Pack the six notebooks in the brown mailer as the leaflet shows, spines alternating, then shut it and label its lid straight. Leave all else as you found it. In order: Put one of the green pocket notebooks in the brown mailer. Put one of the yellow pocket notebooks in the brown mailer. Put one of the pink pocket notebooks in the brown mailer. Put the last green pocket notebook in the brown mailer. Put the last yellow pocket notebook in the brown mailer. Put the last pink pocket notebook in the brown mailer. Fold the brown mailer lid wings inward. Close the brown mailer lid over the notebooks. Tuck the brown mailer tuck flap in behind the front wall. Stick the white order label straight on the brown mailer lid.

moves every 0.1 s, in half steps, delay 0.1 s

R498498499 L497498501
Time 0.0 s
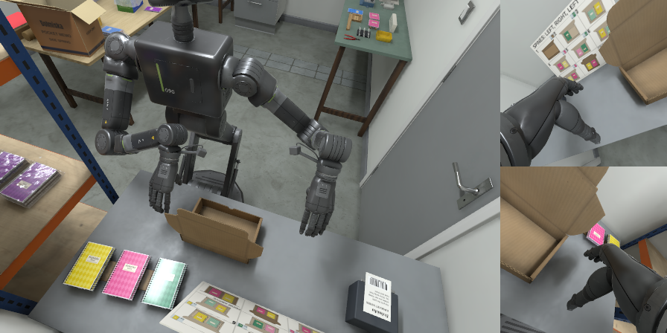C553 R453696358500600500474500403096t515488623i521606624m504606625r487607622l472604602e392684406 L561673334500600500526500597096t515512623i521394624m504394625r487393622l472396602e578671418

R508498501498500499500 L495498513
R525498501496500500500 L489498534
R548498504493500502500e536488480 L483498554
R568496503490500503500e544470464 L481498565
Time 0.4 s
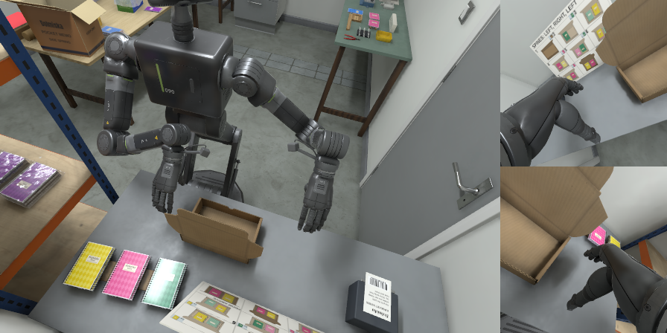C553 R456696358500600498474498403096t515488623i521606624m504606625r487607622l472604602e394684406 L559673338500600500526500597096t515512623i521394624m504394625r487393622l472396602e577672420

R580494504490500503500e552458456 L480498572
R585494503488500504500e558452456 L480498572e494512558
R582496505488500504500e561450460 L480500572e500504565
R580496504488500502500e563448465 L478498571e502496570
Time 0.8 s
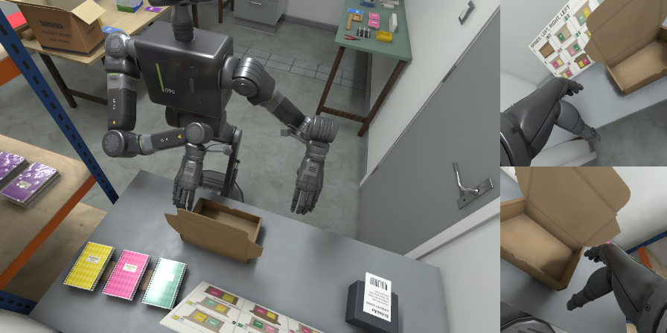C553 R473695359497599490474489404096t515488623i521606624m504606625r487607622l472604602e405676398 L556673353500600499525501597096t515512623i521394624m504394625r487393622l472396602e574677430

R570496502491500501500e560452472 L478498567e496498563
R553496502493500502500e549466485 L482498557e495498556
R532498502496500500500e533484494 L487498538e495498539
R511498500 L493498517e500496517
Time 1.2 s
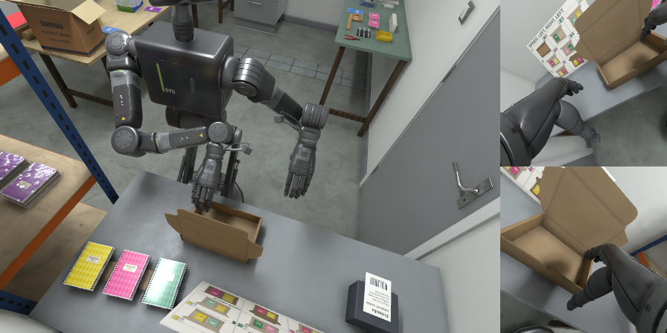C553 R487695360495599484475483405096t515488623i521606624m504606625r487607622l472604602e417667392 L552673367500600500525500597096t515512623i521394624m504394625r487393622l472396602e573677443

hold
hold
hold
hold
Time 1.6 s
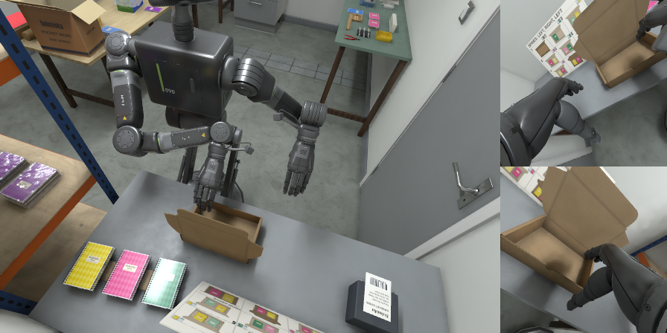C553 R488695360495598483474483405096t515488623i521606624m504606625r487607622l472604602e418666392 L552673368500600500526500597096t515512623i521394624m504394625r487393622l472396602e573677445

L496498499
R496498499 L494496498
hold
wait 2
R496492499e502492501 L498492499e499494502
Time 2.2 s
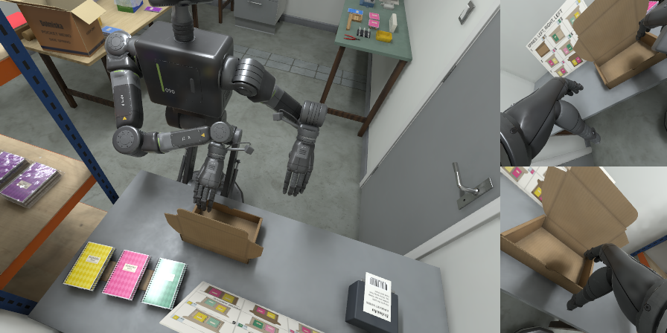C553 R488695360495598483475483405096t515488623i521606624m504606625r487607622l472604602e418666392 L551673368500600500526500597096t515512623i521394624m504394625r487393622l472396602e573676445

R496478499e501478503 L498478499e499480502
R498464499e503462503 L498462499e499466502
R498458499e503454503 L496456499e499458502
R498462499e503458503 L496462499e499462502
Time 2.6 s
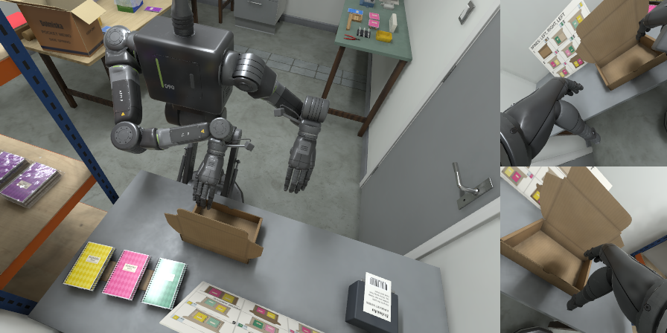C553 R488689360495598483475483405096t515488623i521606624m504606625r487607622l472604602e418662392 L551668368500600500526500597096t515512623i521394624m504394625r487393622l472396602e574672445

R496476499e501474503 L497476497e499476502
hold
L498498499
hold
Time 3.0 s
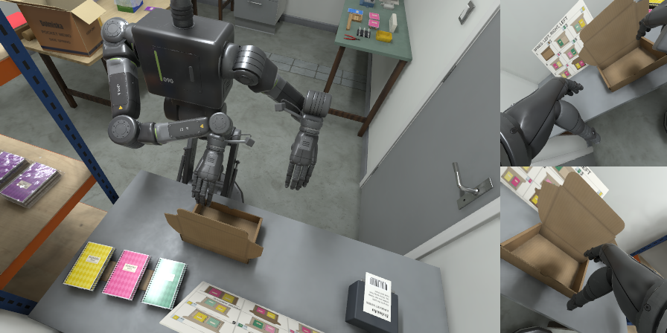C553 R487686360495598483474483405096t515488623i521606624m504606625r487607622l472604602e418656393 L551664367500600500526500597096t515512623i521394624m504394625r487393622l472396602e574667445

hold
hold
B500501501
B501505505
B503512511
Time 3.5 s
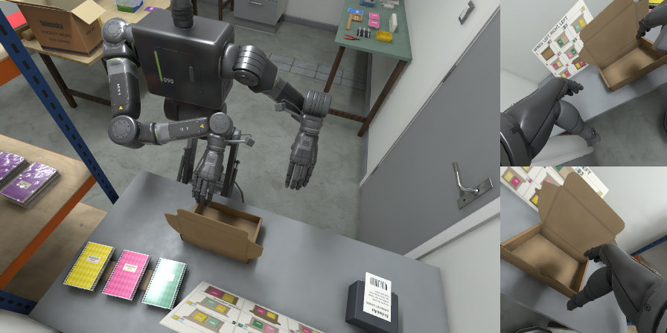C553 R488685360495598483475483405096t515488623i521606624m504606625r487607622l472604602e418656393 L551664368500600500525500597096t515512623i521394624m504394625r487393622l472396602e574667445

B505519517
B507526523
B508533528
B508538533
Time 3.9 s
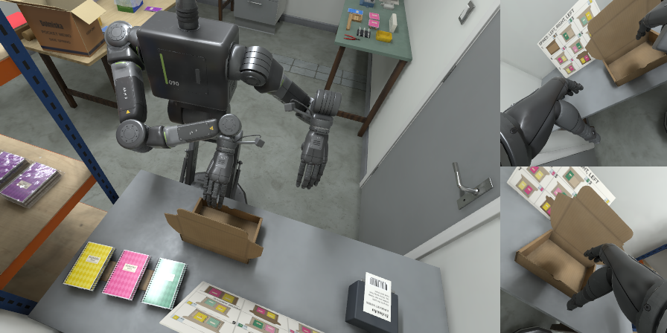C553 R499685358496598483479483404096t515488623i521606624m504606625r487607622l472604602e428656387 L562664369500600500521500598096t515512623i521394624m504394625r487393622l472396602e581667447

B509542538
B510546542
B511550545
B511553547
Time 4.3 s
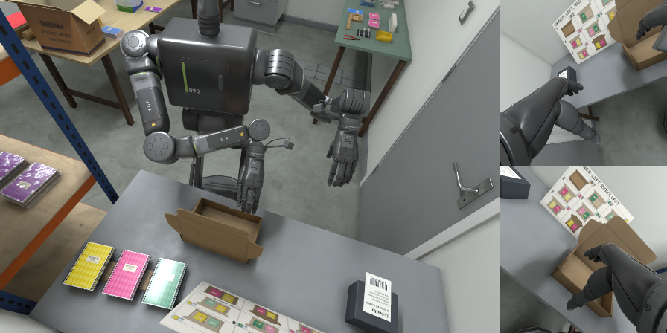C553 R526685354498598483490483402096t515488623i521606624m504606625r487607622l472604602e452656376 L587664372500600500510500600096t515512623i521394624m504394625r487393622l472396602e597667453

B512555549
B512557551
B512557551
B512557550
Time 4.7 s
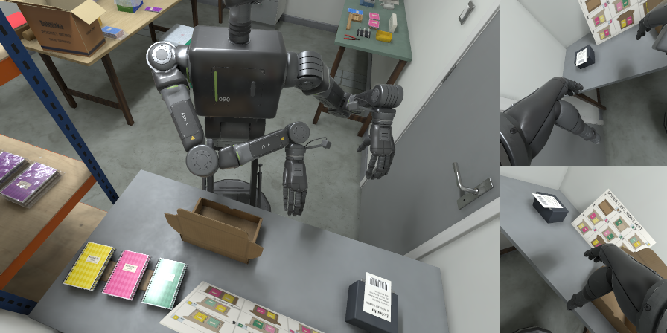C553 R561685355501599483505483402096t515488623i521606624m504606625r487607622l472604602e485656365 L620664382500600500495500600096t515512623i521394624m504394625r487393622l472396602e617667462

B512555549
R496498500 B511553547
B511550545
B510547542
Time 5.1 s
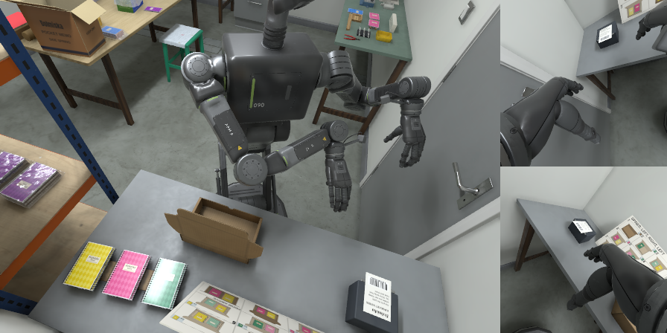C553 R597685361503599483519483403096t515488623i521606624m504606625r487607622l472604602e519656359 L651664396500600500480500598096t515512623i521394624m504394625r487393622l472396602e636667476

B510542538
B508536532
B507532528
B506526523
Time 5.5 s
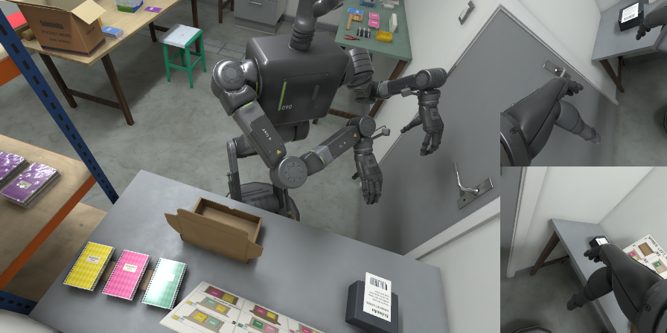C553 R624686369505598483530483406096t515488623i521606624m504606625r487607622l472604602e547656359 L673664410500600500469500595096t515512623i521394624m504394625r487393622l472396602e649667488

B505519517
B503512511
B501505505
hold
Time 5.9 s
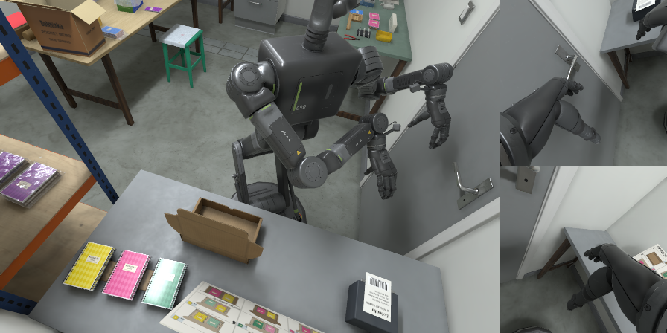C553 R636686374506598484536483408096t515488623i521606624m504606625r487607622l472604602e560656359 L683664418500600500464500593096t515512623i521394624m504394625r487393622l472396602e655667494

hold
hold
hold
hold
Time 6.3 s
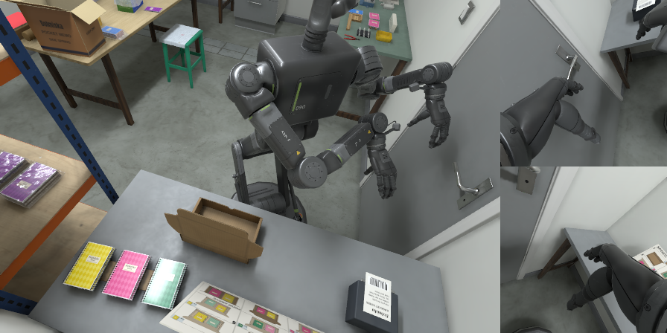C553 R635685374506598484536483408096t515488623i521606624m504606625r487607622l472604602e560656359 L682663418500600500463500593096t515512623i521394624m504394625r487393622l472396602e655667494

hold
R497498497i501500500m501500500r500484501l500495502
Ri502500500r500456492l502471507
Rm502500500r502438465l506442491
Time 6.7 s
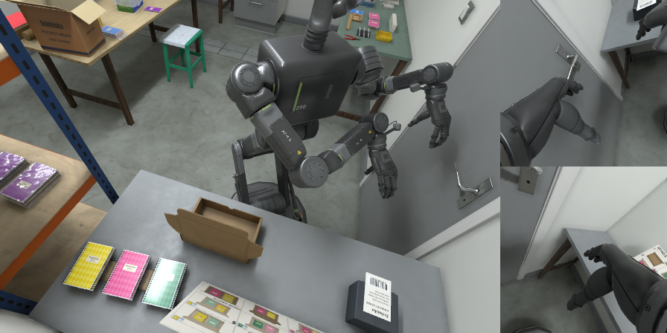C553 R636685374506598484536483408096t515488623i521606624m504606625r487604622l472603603e560656360 L683664418500600500463500593096t515512623i521394624m504394625r487393622l472396602e655667494

Ri502500500r503451448l507441464
Rr503477457l505466455 L499498497
Rr501496479l501493467
Rl500501486
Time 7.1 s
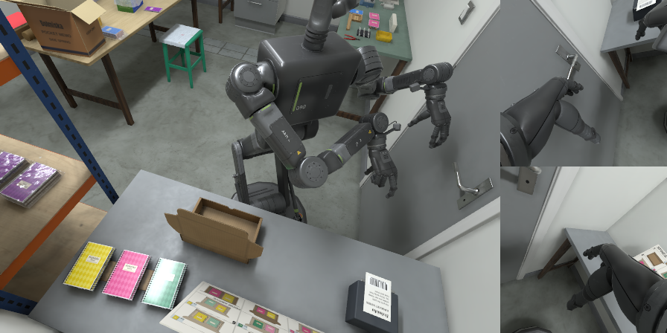C553 R636685374506598484536483408096t515488623i524605624m506606625r490539575l479538575e560656359 L683664418500600500463500593096t515512623i521394624m504394625r487393622l472396602e655667494

R497498497r500501496l501500495
R485496488l500499497
R470492473500502500500r500500498
R446484453500508500500r500500499l500500499e463490457
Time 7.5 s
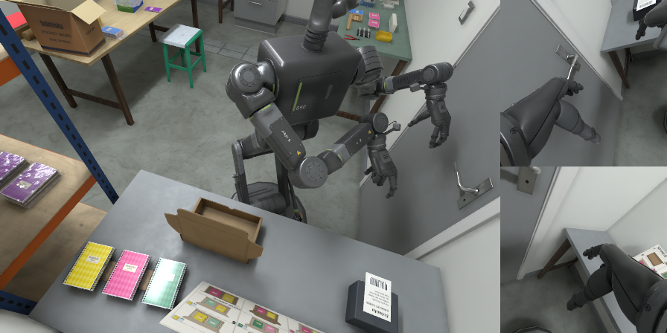C553 R635685374506598484536483408096t515488623i524605624m506606625r490540567l479539560e559656359 L683664418500600500463500593096t515512623i521394624m504394625r487393622l472396602e655667494

R425476434502512501500e452448425
R412470424502518501500e450400405
R405466419502526501500e447380410
R401464420503534503500e445380427
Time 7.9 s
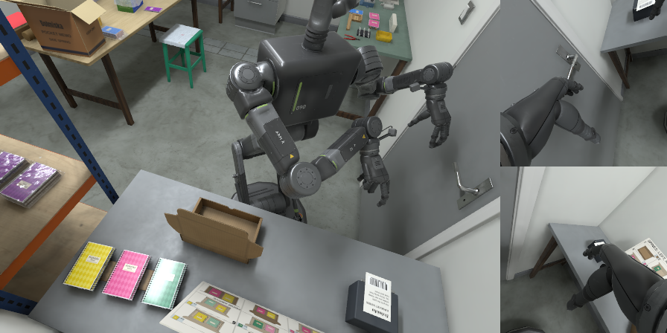C553 R621681361505599484528483406096t515488623i524605624m506606625r490540567l479539559e550646344 L683663418500600500463500593096t515512623i521394624m504394625r487393622l472396602e655667494

R400460422505538504500e442388445
R401460424505542504500e436396455
R398460425504546501500e432408466
R396462426504550501500e432420477
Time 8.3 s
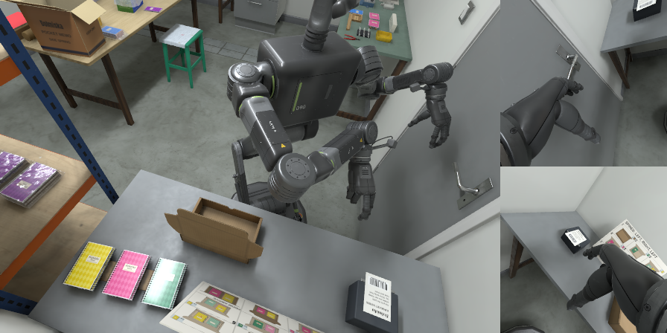C553 R601673345500599485503485401096t515488623i524605624m506606625r490540566l479539559e536623331 L683664418500600500463500593096t515512623i521394624m504394625r487393622l472396602e655667494

R393462428506552502500e428416482
R392466429506554502500e425406494
R392466431506556502500e426400503 Le500500500
R388470434504558501500e428404512
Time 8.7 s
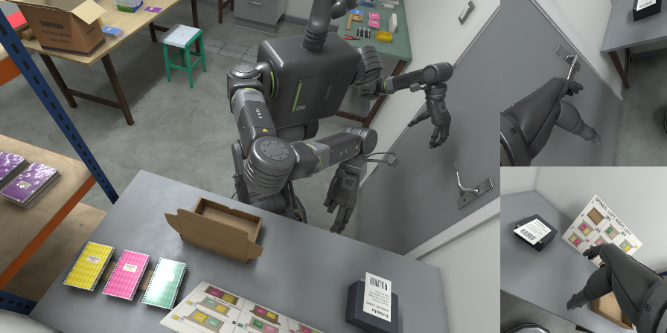C553 R579666330495599489467488406096t515488623i524605624m506606625r490540566l479539559e520605327 L683664418500600500463500593096t515512623i521394624m504394625r487393622l472396602e655667494

R386472435504558500500e429404521
R381482438504558500500e431416528
R384482441504556500500e427454522
R382488445504556500500e417492514
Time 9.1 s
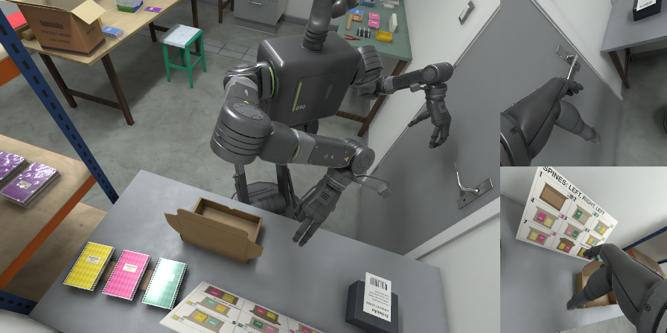C553 R555660317492600496431491428096t515488623i524605624m506606625r490540566l479539559e504586331 L683664418500600500463500593096t515512623i521394624m504394625r487393622l472396602e655667494

R377496447503556497500e413510513
R375504451503552497500
R376510455503550499500
R376518459503548499500
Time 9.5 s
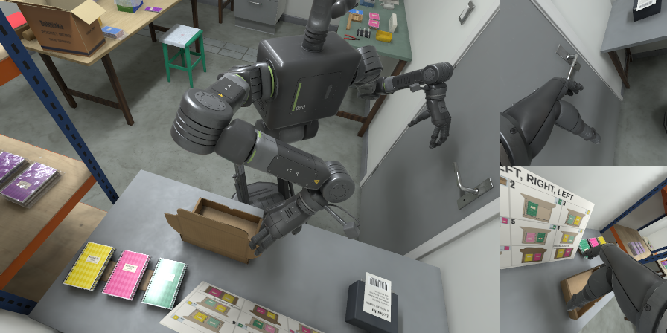C553 R530659306494600502408495460096t515488623i524605624m506606625r490540566l479539559e486586334 L683664418500600500463500593096t515512623i521394624m504394625r487393622l472396602e655667494

R377526464501544498500e428526523
R376534470501540498500e434526525
R379542474501536498500e438530527
R383550480501530498500e442536527
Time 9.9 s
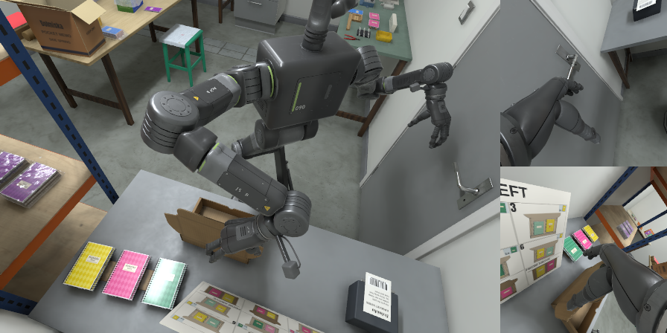C553 R504664298497600505400497492096t515488623i524605624m506606625r490540566l479539559e470592338 L683664418500600500463500593096t515512623i521394624m504394625r487393622l472396602e655667494

R384556484500526500500e447542526
R387564487500522500500e448550527
R393570492500516500500e453558527
R398572496500512500500e456554530
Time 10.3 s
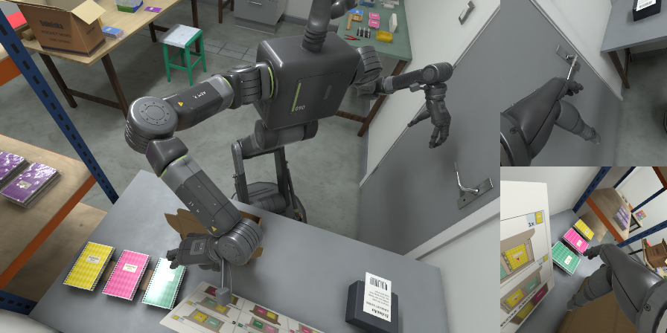C553 R480676294499600506401498512096t515488623i524605624m506606625r490540566l479539559e458601344 L682664418500600500463500593096t515512623i521394624m504394625r487393622l472396602e655667494

R408572500498508499500e464550525
R428558502497504501500e475534520
R450542502499502502500
R475522499
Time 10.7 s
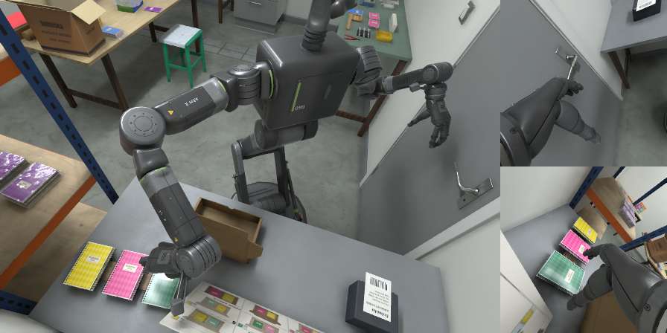C553 R460691294500600506402499518096t515488623i524605624m506606625r490540566l479539559e451611349 L682663418500600500463500593096t515512623i521394624m504394625r487393622l472396602e655667494

R492506499
hold
hold
hold
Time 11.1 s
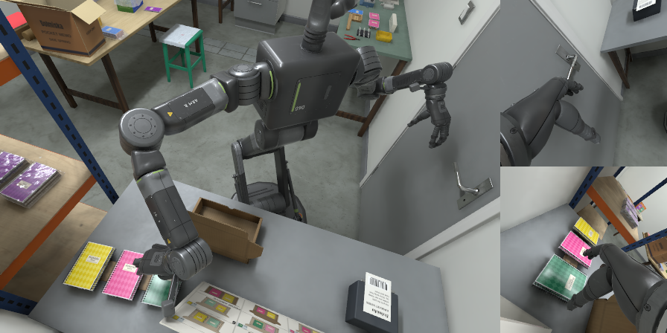C553 R457694294499600506402498519096t515488623i524605624m506606625r490540566l479539559e450612349 L682663418500600500463500593096t515512623i521394624m504394625r487393622l472396602e655667494

hold
R503498499
R505498498
hold
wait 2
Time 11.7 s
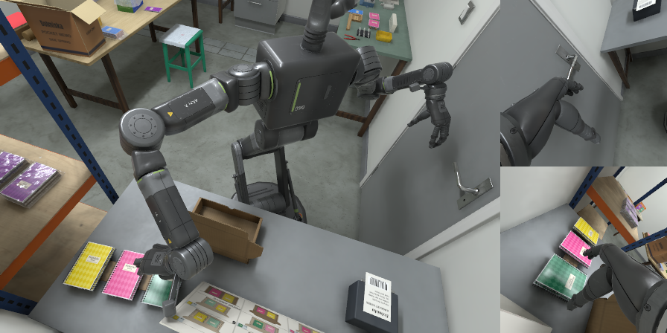C553 R457694294499600506402498519096t515488623i524605624m506606625r490540566l479539559e451612349 L682663418500600500463500593096t515512623i521394624m504394625r487393622l472396602e655667494

R501518498
R500540496e507522492 Le498500499
R500558494501500498500
R500566494
